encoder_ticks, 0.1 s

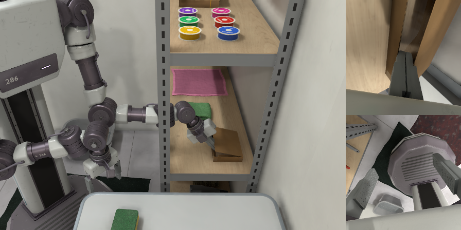R joints 6 -4 -54 100 11 -106 44, 308 68 29, 0 0 -100, 0 -100 0, 104. L joints 13 -6 45 89 12 -56 66, 488 495 19, 49 38 -79, 63 47 62, 0. Torso joints 649. Camera 963 -310 872, -53 60 -60, 74 67 1
2120,2007,1432,3180,2170,837,2547,104,2195,1981,2562,3061,2180,1416,2805,0,649

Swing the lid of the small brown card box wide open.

2121,2006,1433,3179,2170,835,2547,104,2200,1985,2568,3042,2175,1411,2808,0,649
